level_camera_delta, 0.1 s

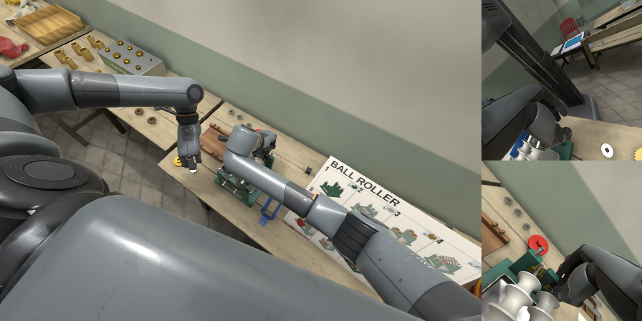R 84 628 396, 18 98 -9, 55 -3 84, 13, tips 17 32 123, 25 63 125, 6 62 124, -13 42 56. L -167 577 335, -1 100 1, -9 -1 100, 21, tips 17 -28 123, 25 -65 125, 6 -65 125, -13 -40 67. Base. Head 22 60. Camera 1547, 0 87 50, 100 0 0

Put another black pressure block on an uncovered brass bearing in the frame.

R500501500500500500487t500501500i500500500m500500500r500500500 Lt500500500i500499500m500500500r500500499 B500500500
